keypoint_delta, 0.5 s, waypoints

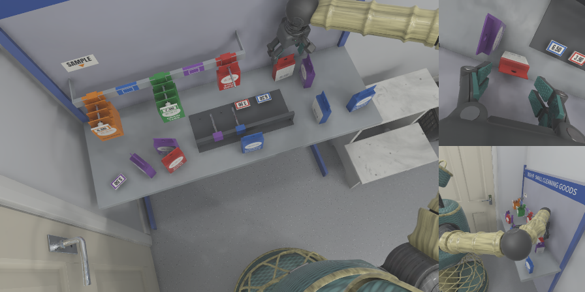R 164 977 682, -6 99 13, -93 0 -37, 83. Camera 1115, -5 94 34, 100 5 0

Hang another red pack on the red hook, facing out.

R497552508505500501497501498
